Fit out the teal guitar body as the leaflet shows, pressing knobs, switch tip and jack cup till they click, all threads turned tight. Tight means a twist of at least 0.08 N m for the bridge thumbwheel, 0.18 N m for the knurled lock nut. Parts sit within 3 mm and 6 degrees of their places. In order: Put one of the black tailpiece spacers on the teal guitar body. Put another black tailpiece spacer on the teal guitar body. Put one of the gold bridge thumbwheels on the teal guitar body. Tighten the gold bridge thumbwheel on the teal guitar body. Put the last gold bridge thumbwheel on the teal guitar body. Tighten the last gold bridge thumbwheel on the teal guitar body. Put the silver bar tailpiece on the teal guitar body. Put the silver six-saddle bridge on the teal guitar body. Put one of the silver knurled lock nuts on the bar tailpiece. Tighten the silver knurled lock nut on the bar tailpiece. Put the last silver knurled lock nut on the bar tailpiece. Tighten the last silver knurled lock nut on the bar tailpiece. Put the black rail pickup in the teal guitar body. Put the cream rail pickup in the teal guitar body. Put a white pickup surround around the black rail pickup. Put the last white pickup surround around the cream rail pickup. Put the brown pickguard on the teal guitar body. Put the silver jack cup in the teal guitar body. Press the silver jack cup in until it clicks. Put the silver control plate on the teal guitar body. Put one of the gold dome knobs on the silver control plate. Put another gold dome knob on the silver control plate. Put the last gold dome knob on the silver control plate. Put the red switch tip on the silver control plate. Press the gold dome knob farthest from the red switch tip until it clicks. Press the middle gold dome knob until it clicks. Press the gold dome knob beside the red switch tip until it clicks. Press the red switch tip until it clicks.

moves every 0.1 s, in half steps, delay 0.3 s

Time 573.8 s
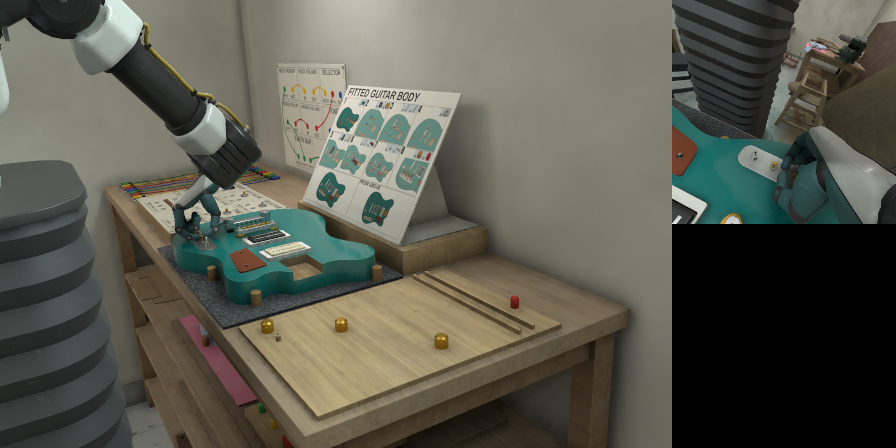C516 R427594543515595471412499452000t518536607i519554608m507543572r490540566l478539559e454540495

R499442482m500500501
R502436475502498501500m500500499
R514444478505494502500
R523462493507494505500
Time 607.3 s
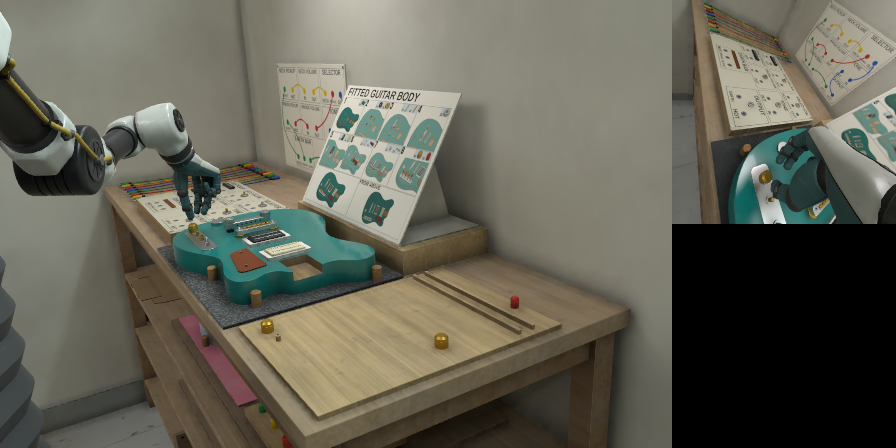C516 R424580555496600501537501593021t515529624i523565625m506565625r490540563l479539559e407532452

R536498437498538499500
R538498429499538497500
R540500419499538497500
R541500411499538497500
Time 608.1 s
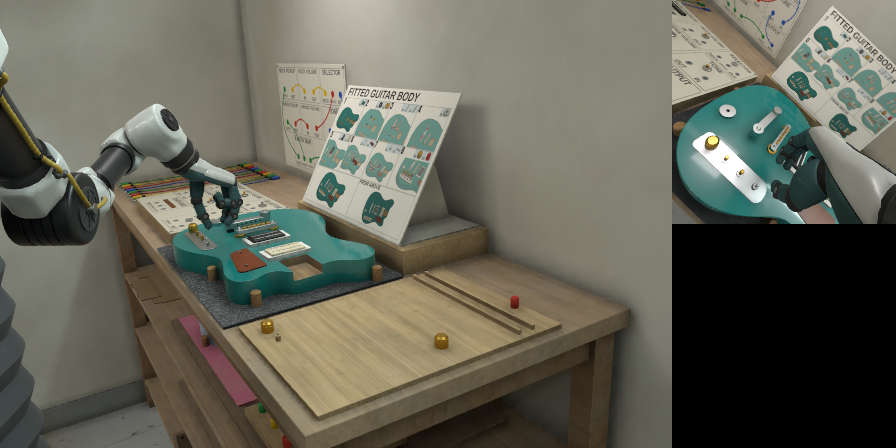C516 R442580528499600502583500557021t515529624i523565625m506565626r490540566l479539559e408548434

R539506397498530499500
R536506398498528499500
R536508398496526498500
R537508396496524498500
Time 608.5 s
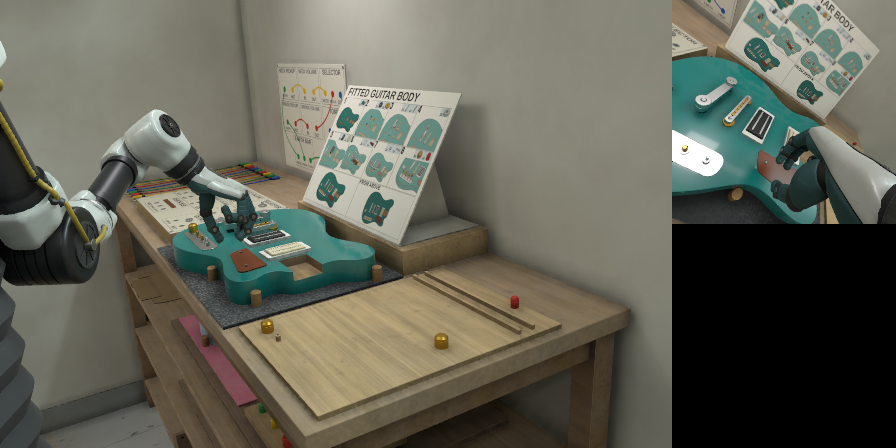C516 R450581510499600502593500537021t515529624i523565625m506565626r490540566l479539559e411554423

R536512398498524499500
R534514399498522499500
R534518397497522501500
R534522399497520501500
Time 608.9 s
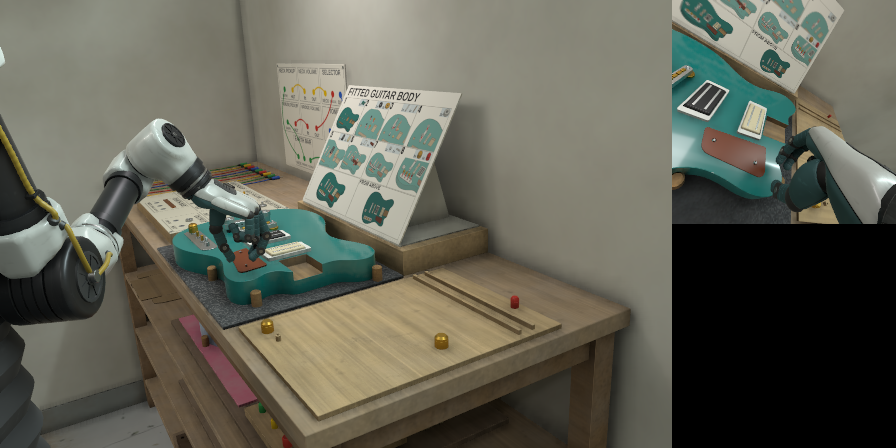C516 R458583488500600501598500518021t515529624i523565625m506565626r490540566l479539559e418559408

R527526414498518499500
R518532438498512499500
R510528463500508500500
R502514486
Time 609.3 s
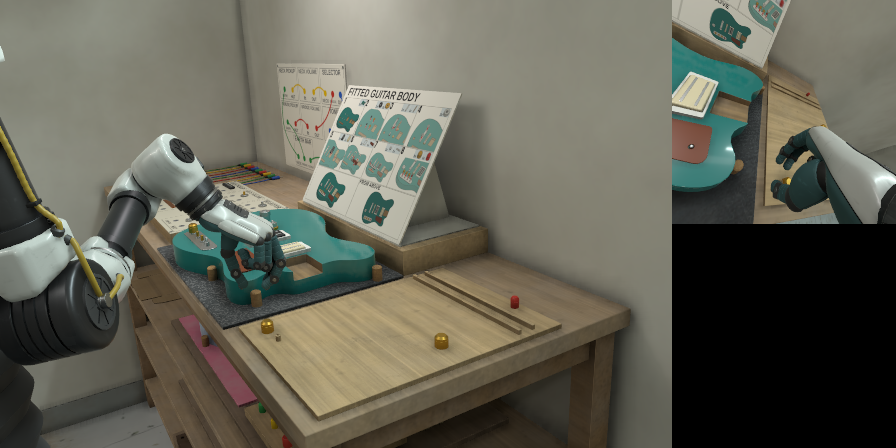C516 R466587467500600500600500503021t515529624i523565625m506565626r490540566l479539559e428560389

hold
hold
hold
hold
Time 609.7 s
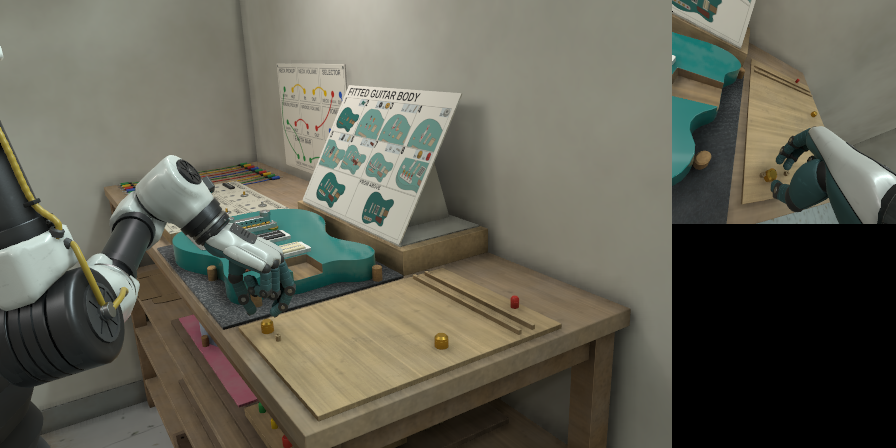C516 R469593458500600501600500496021t515529624i523565625m506565626r490540566l479539559e432559380

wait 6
R498500504
hold
hold
hold
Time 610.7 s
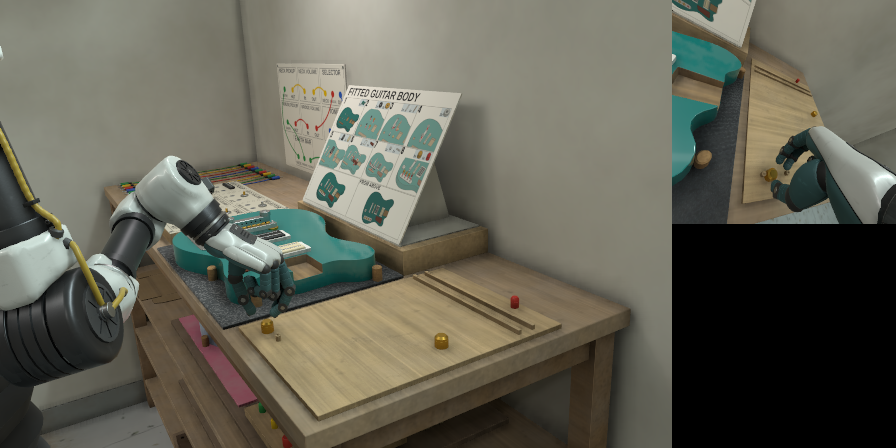C516 R469593458500600500600500496021t515529624i523565625m506565626r490540566l479539559e432559380

R499510502
R500524504
R499528502
R497522501
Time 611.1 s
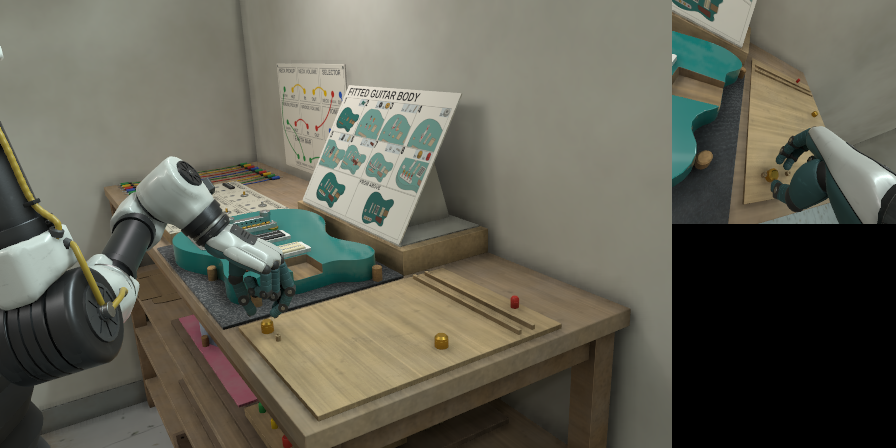C516 R469594458500600500600500496021t515529624i523565625m506565626r490540566l479539559e431559380

R497512501
hold
hold
hold
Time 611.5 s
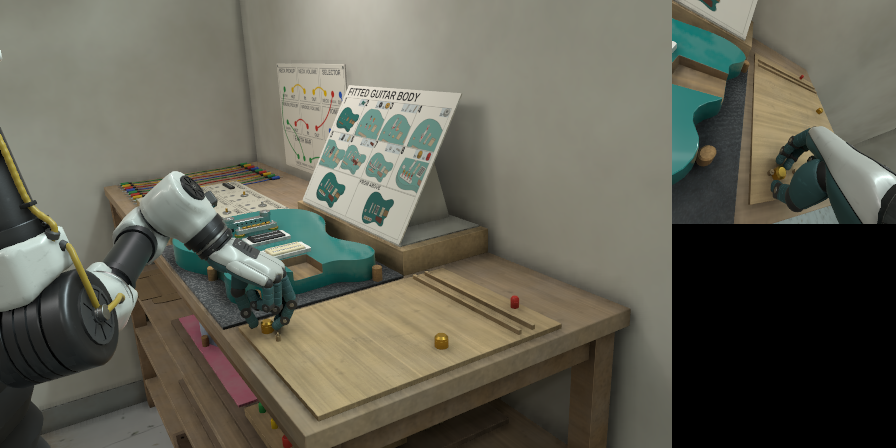C516 R469599458500600500600500496021t515529624i523565625m506565626r490540566l479539559e430559380

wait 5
R499498497t500504501i500497501m500494500
hold
R499496497t500505500i500496500m500494500
R498496499t500506500i500493500
Rt500501499m500499499
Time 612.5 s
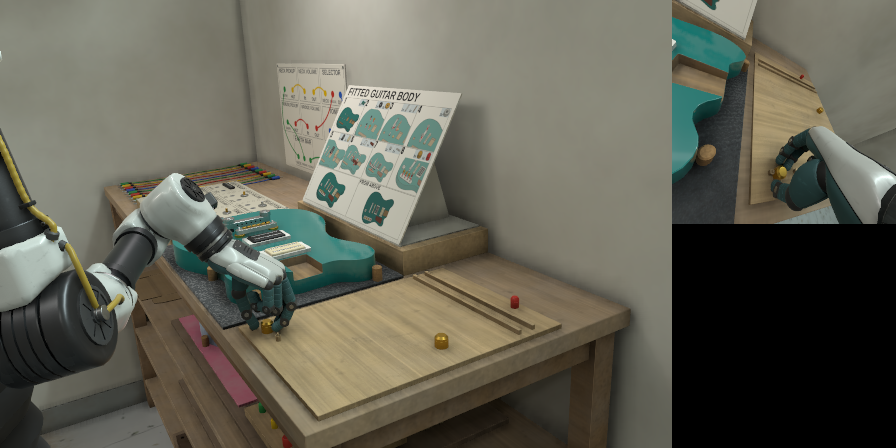C516 R469599458500600500600500496018t515530625i523564626m506562626r490540566l479539559e430559380

Rt500503499i500499500m500497499
Rt501510497i499498498m500494498r500500499
R497498501t501516495i499496497m500493497r500500497l500500497
Ri499494498l501500497
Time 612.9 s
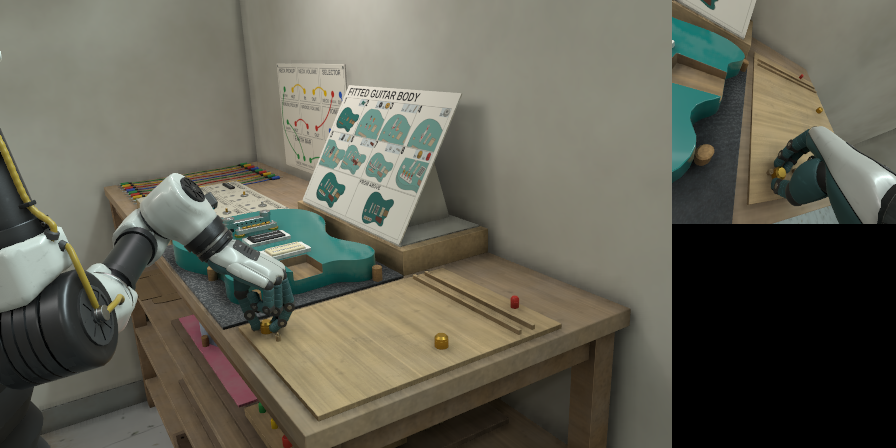C516 R469599458500600500600500496013t515531625i524559626m506560626r490540566l479539559e430559379

Ri499494498m499492497r500500497
Rm499492497r500500497l501501497
R497494501i499493498
R498480504m500492496r500500497l500500498
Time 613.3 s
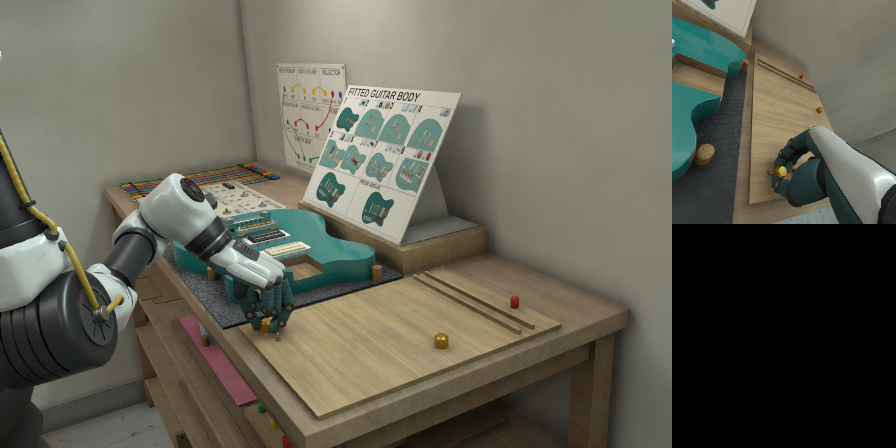C516 R469599458500600500600500496010t516534624i524560625m507559626r490540563l479539557e430559379

R497460507498498499500t501514496r500501497l500500498
R491438520498496499500l500500498
R481424538500492500500r500501498l500501498
R468432562500486500500t501515495r500501498
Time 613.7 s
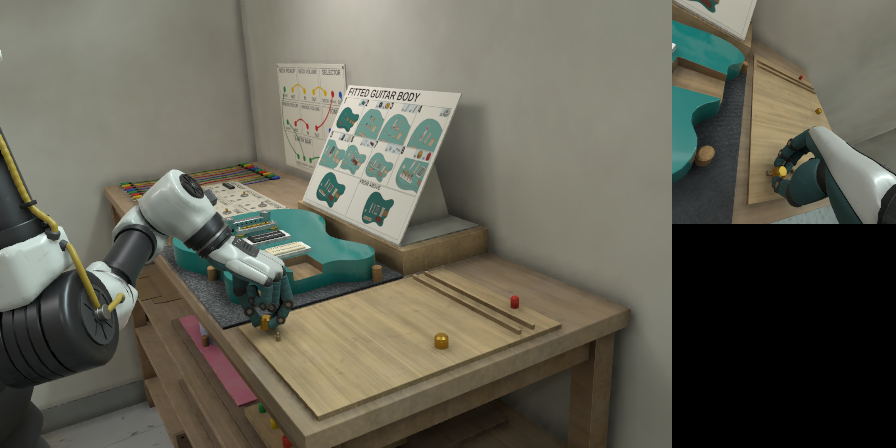C516 R469597458500600500600500496010t516534624i524559625m506559626r490540560l479539554e431559380

R457446582500482500500l500501499
R453464593500480500500t500516494i498493497m500492496r499501499l500501499
R451472596500478500500
R451480596500478500500i498492497m499491496r499501499
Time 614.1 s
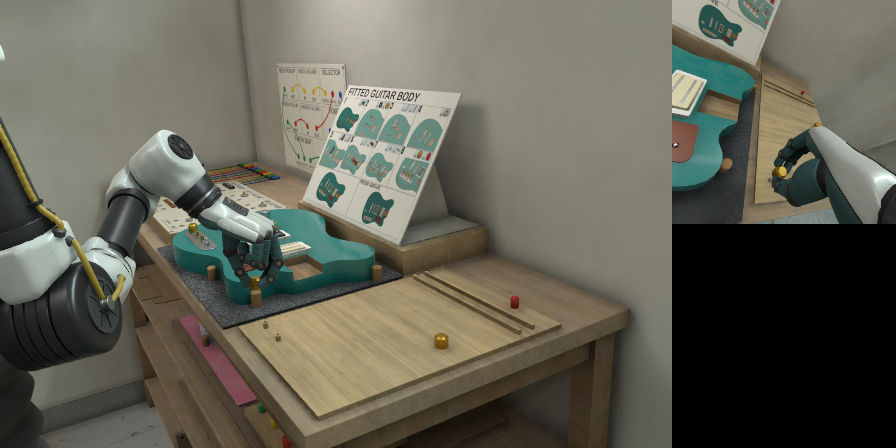C516 R465584468500600500600500504010t516534624i524559625m506558625r490542557l479540552e428560389

R451484596500478500500t501517494l500501500
R451488596500478500500
R451490596500478500500
R448492597502478501500
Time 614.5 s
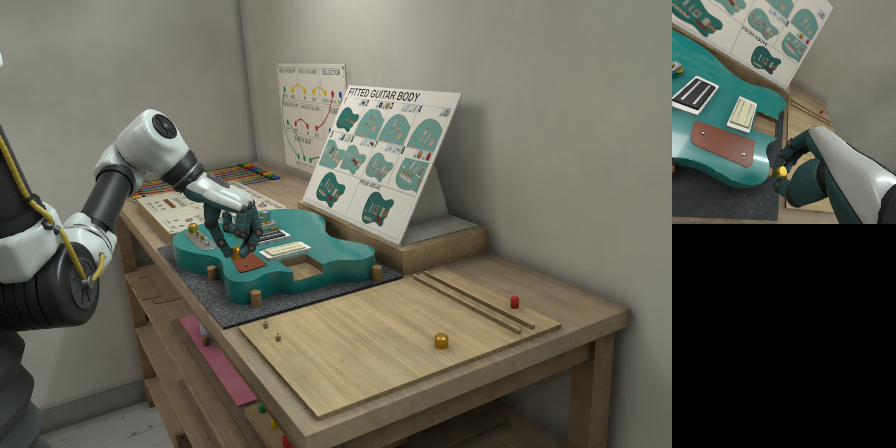C516 R455579488500600499598500519010t515534624i523559625m506559625r490542556l478541551e416559408

R448494597503478499500
R449496596503478499500
R452498595502478501500
R452500595502478501500
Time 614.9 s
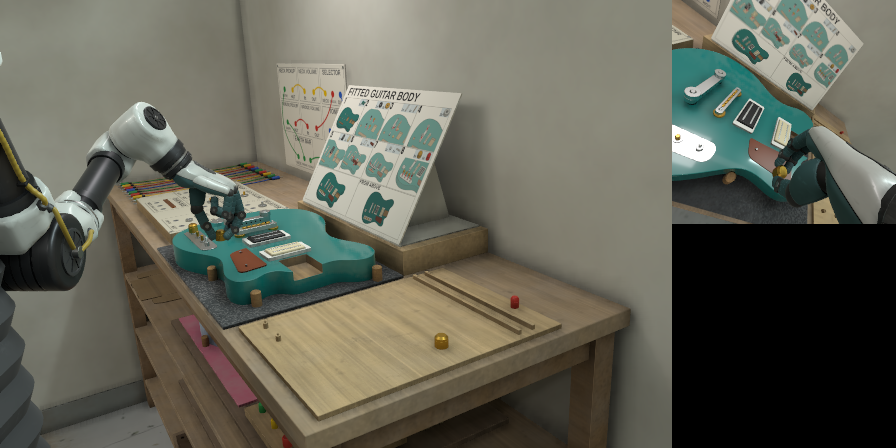C516 R444577508500600499594500535009t515534624i523560625m506559625r489543556l478542551e407554423

R452504595502478501500
R450508594502478501500
R454512589502480501500
R462518571502484501500
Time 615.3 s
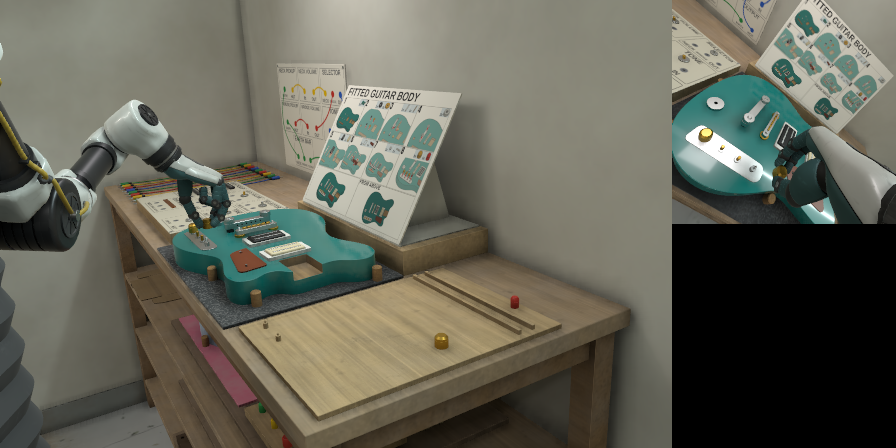C516 R433578531500600499586500551009t515534624i523560625m506559625r489543556l478542551e401543440

R475522548502490501500
R487516520502494501500
hold
Rt500516495i499491497
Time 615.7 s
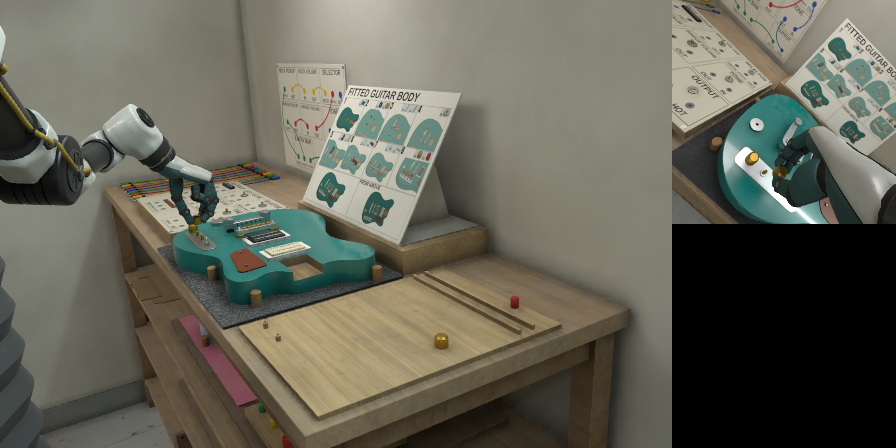C516 R425582547500600499579500561009t515534624i523560625m506559625r489543556l478542551e400531451

hold
hold
hold
R498496499
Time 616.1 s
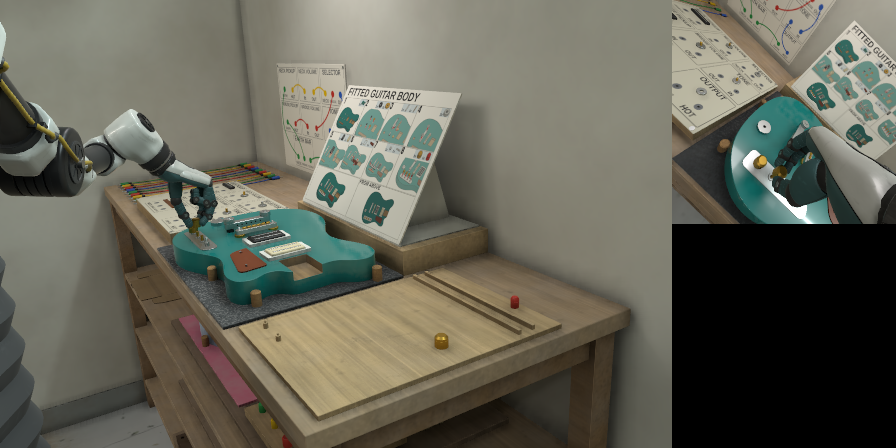C516 R425583547500600500579500562009t515534624i524559625m506559625r489543556l478542551e400531452

hold
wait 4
R498496495
hold
hold
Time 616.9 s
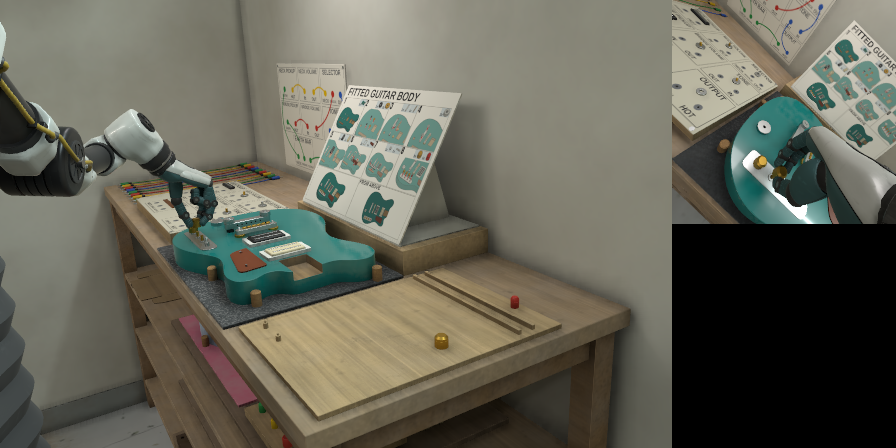C516 R425583548500600500579500562009t515534624i524559625m506559625r489543556l478542551e400531452

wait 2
R499498497
R500500496
R500502496
R499504497
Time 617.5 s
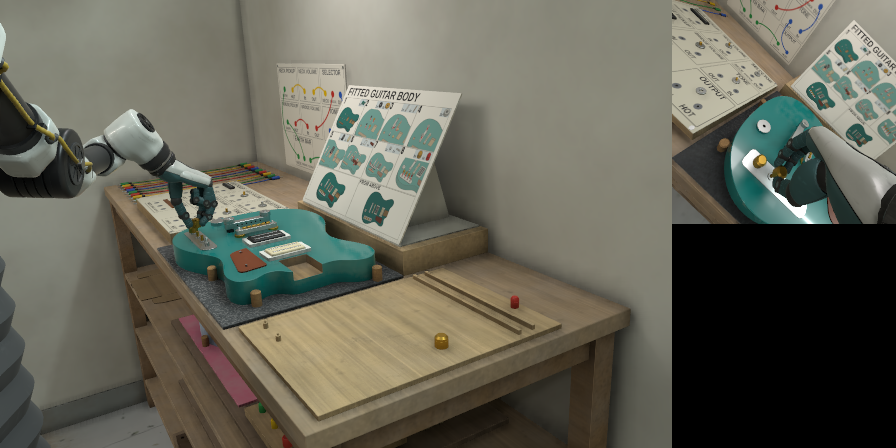C516 R425583547500600500579500562009t515534624i524559625m506559625r489543556l478542551e400531451

R499506497
R499506497
R498504499
R498504499t502517494
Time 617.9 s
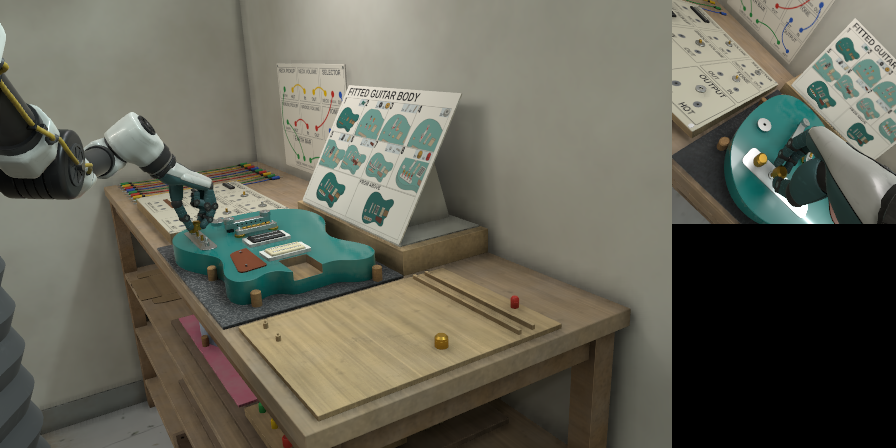C516 R425585547500600500579500562009t515534624i524559625m506559625r489543556l478542551e400532451

R497508497
R498496499
R498496499
hold
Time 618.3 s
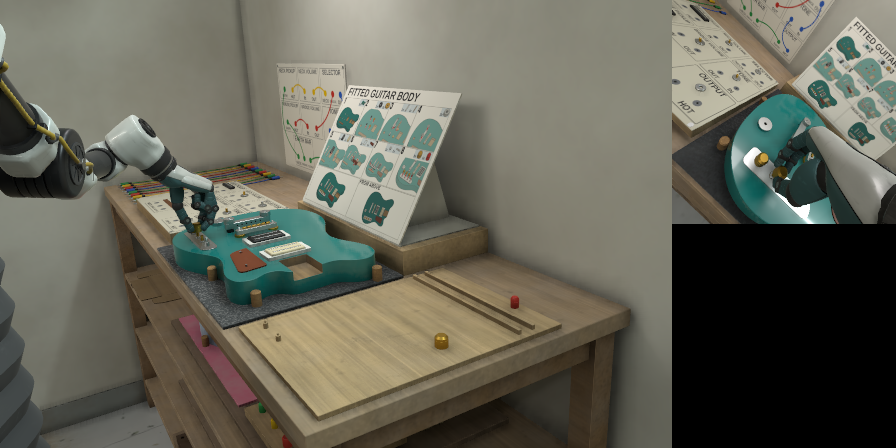C516 R425586547500600500579500562009t514534624i524558625m506558625r489543556l478542551e400531451

hold
hold
hold
R497496497
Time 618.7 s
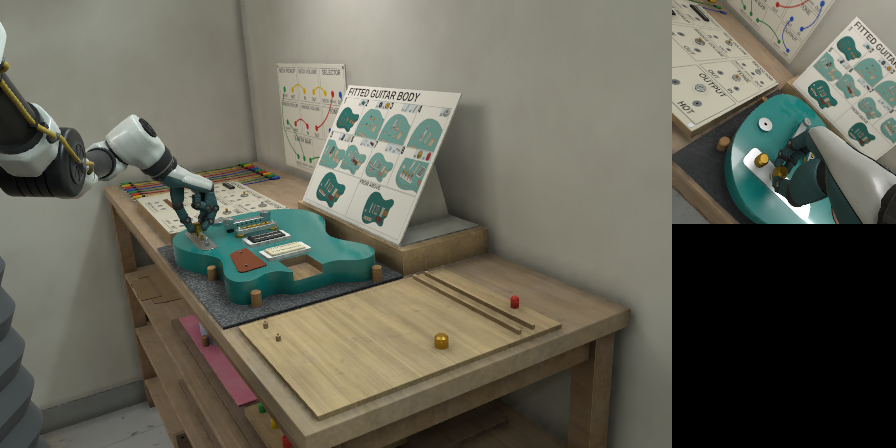C516 R425586547500600500579500562009t515535624i524558625m506558625r489543556l478542551e401531452

R497498497
hold
R497498497
R495500498
hold
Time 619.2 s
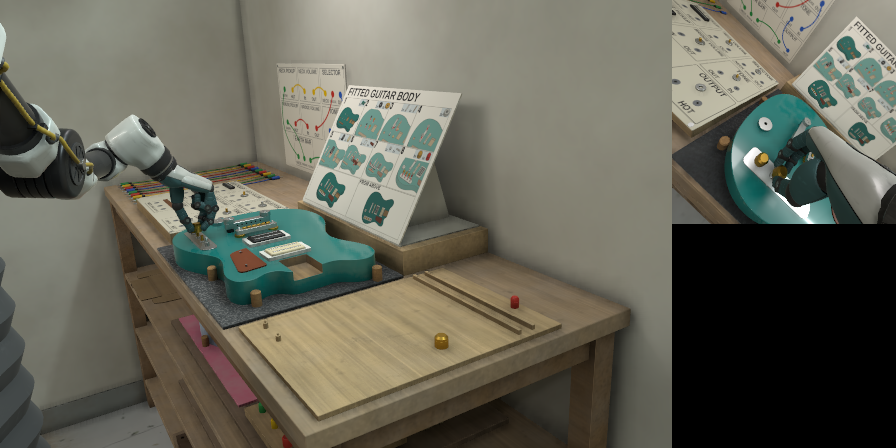C516 R425586547500600500579500562009t515535624i524558625m506558625r489543556l478542551e400532451

hold
hold
hold
hold
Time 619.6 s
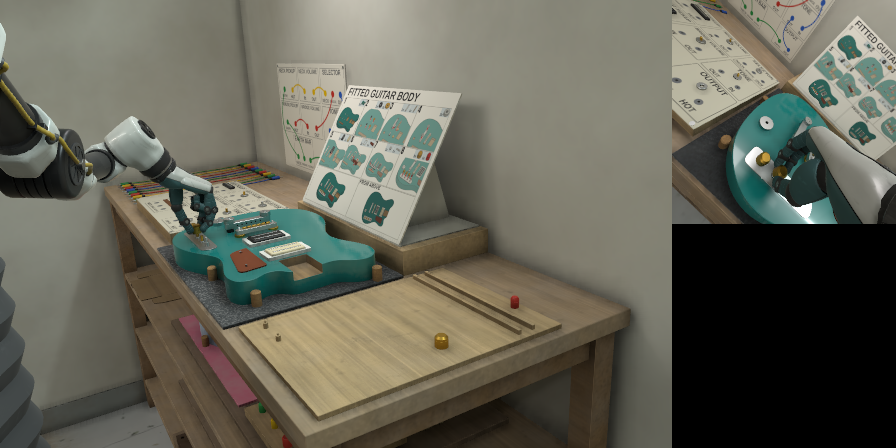C516 R425586547500600500579500562009t515535624i524559625m506559625r489543556l478542551e400532451

R499496497
R499498497501502498500
R499502497
R498504499
R498504499
R499504497
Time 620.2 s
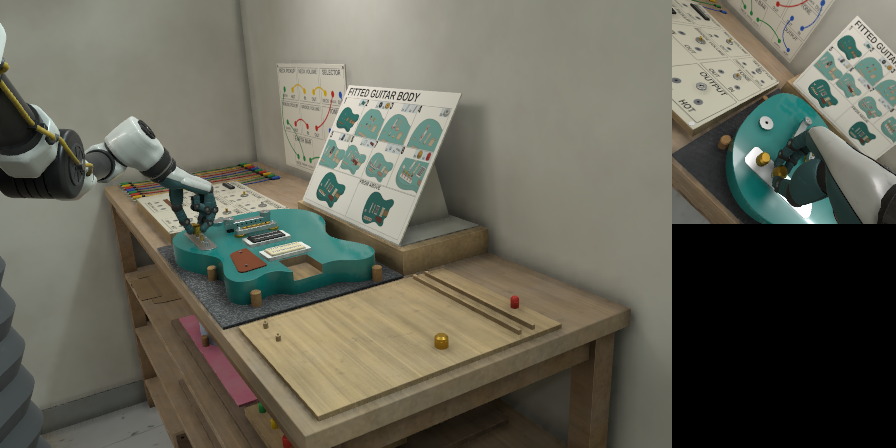C516 R425586547500600500579500561009t515535624i524559625m506558625r489543556l478542551e400532451

R499502497
hold
R499500497
hold
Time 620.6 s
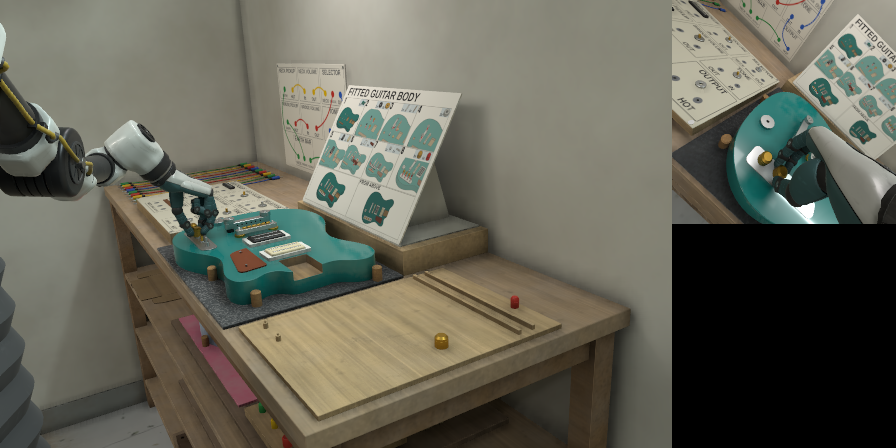C516 R425588547501600500579499561009t515535624i524558625m506558625r489543556l478542551e400531452

hold
Rt501510497i499495498m500495498
Rt500502500i500499500m500499500
Rt500498500i500502500m500502500
Rt500497500i500504500m500504500
Rt500496500i500505500m500505500
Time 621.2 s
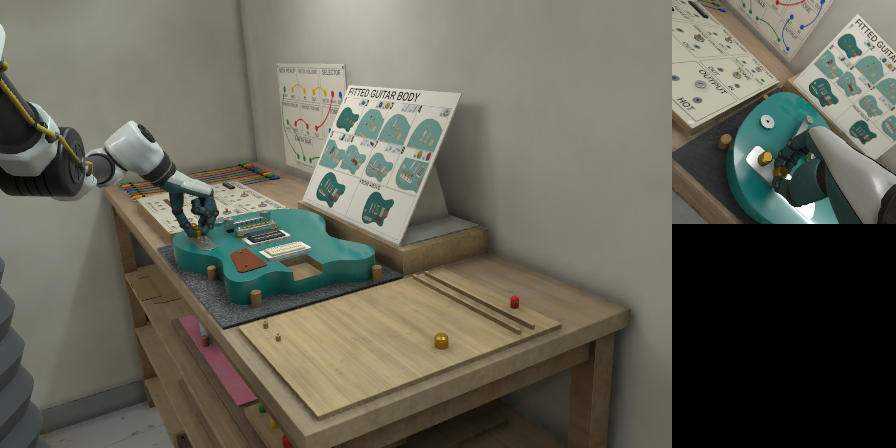C516 R425588547501600500579499561009t515534624i524559625m506558625r489543556l478542551e400531452

Rt500497500
Rm500503500r500499502l500499502
Rr500499504l500499503
R496490498m501501500r501497505l501498505
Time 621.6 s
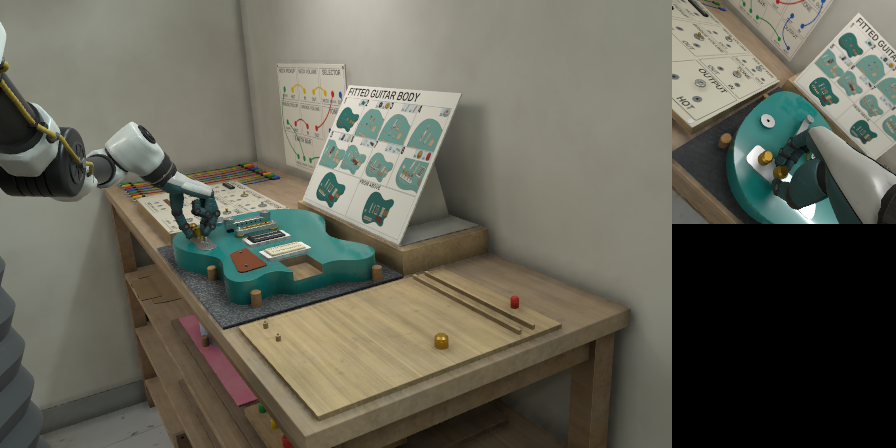C516 R425589547501600500579500561019t515530624i524564625m506563626r489543556l478542551e400531452

R496472498r500499506l501499503
R507458488502504501500r500500504l501498504
R531460464500512500500i499501500r500501503
R555470439500520500500r500500502l501499503
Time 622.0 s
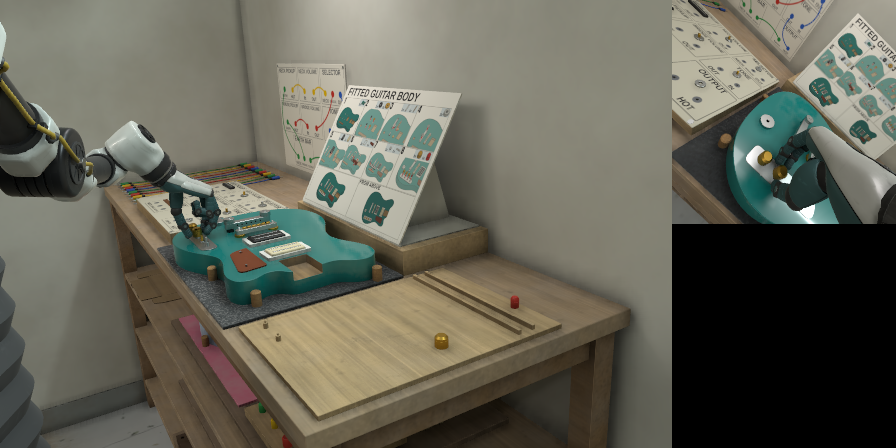C516 R425587547501600500579500561020t515529624i524564625m506565625r490540561l478540556e400531451

R570482426500526500500r500500502
R577488420500528500500
R577492418498530499500r500500501
R575494419498530499500
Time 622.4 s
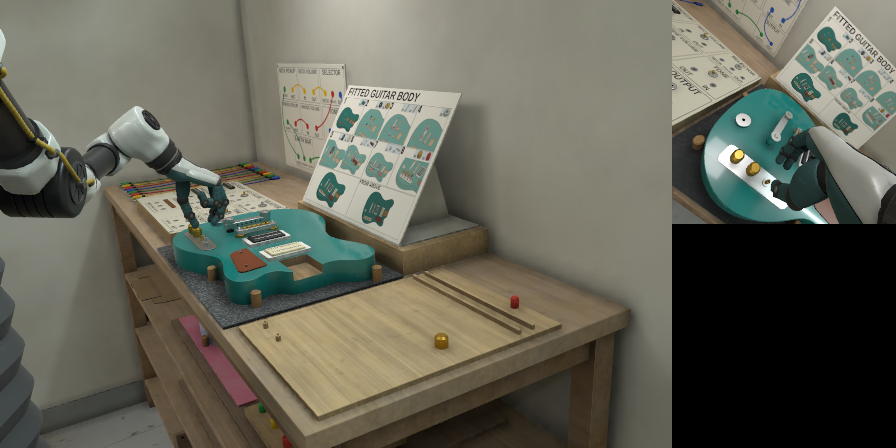C516 R433581539500600501585500553021t515529624i523565625m506565625r490541565l479539559e402537446

R576496417498530499500
R576496417500530500500
R577496418500530500500
R577496418498530499500
